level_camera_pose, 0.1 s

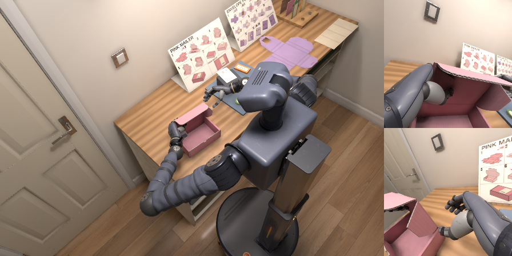R -30 1231 1028, -61 54 -57, -75 -18 64, 45, tips 15 17 125, 21 77 126, 4 77 125, -13 77 122, -27 80 109. L -172 1225 896, 50 46 73, 71 27 -65, 0, tips 16 -42 122, 20 -56 123, 3 -55 123, -12 -56 122, -27 -59 110. Base. Camera 2184, -9 82 57, 99 11 0
R493808507439554443425482564045t500500500i500500500m500500500r500500500l500500500 L457806474550546573571527435000t500500500i500500500m500500500r500500500l500500500 B500500500

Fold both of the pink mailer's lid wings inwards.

R491807503435557450428476565046t500499500 L457807474549547573570528435000t496479490i500508497m501509495l500499500
